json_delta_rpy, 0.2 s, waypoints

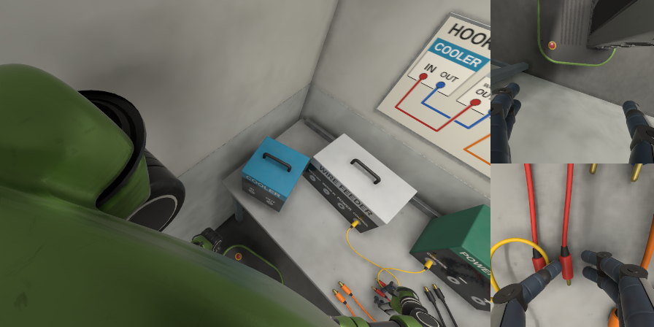R 313 -466 882, 2 5 -100, -100 9 -2, 24, tips 0 -22 146, 12 20 147, -12 20 147. L 36 215 765, -2 0 -100, -100 0 2, 126, tips 0 75 145, 12 -74 147, -12 -74 147. Base. Head 32 61. Camera 85 35 1829, 41 26 -87, 53 -85 0

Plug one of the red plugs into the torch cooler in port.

{"right": {"position": {"x": 2.5, "y": -0.1, "z": -7.2}, "rotation": {"roll": 0.0, "pitch": 0.1, "yaw": 0.0}, "grip": 0.20, "thumb": {"thumb_x": 0.0, "thumb_y": -0.2, "thumb_z": -0.7}, "index": {"index_x": 0.0, "index_y": 0.1, "index_z": -0.1}, "middle": {"middle_x": 0.0, "middle_y": -0.3, "middle_z": 0.1}}, "left": {"position": {"x": 0.3, "y": 0.0, "z": 0.0}, "rotation": {"roll": 0.0, "pitch": 0.1, "yaw": 0.0}}}
